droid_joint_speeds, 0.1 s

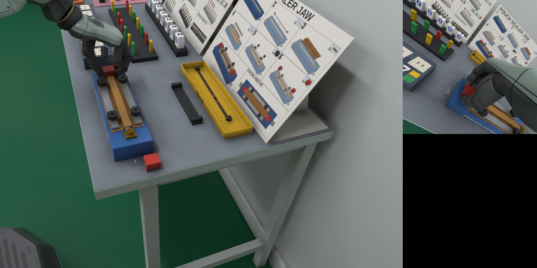R joints -14 1 94 -17 -62 26, 586 86 866, 1 -2 -100, 99 -16 1, 26, tips 18 34 149, 31 78 150, 8 79 150, -14 51 68. Torso joints 789. Base. Camera 375 -690 1361, 42 61 -68, 86 -51 7

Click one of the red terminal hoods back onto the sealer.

[0.00, -0.01, 0.02, 0.00, 0.00, -0.01, 0.77, 0.000, 0.000, 0.000, 0.000, 0.000, 0.000, 0.000, 0.000, 0.000, 0.000, 0.000, 0.000, 0.000, 0.000, 0.000, 0.00]
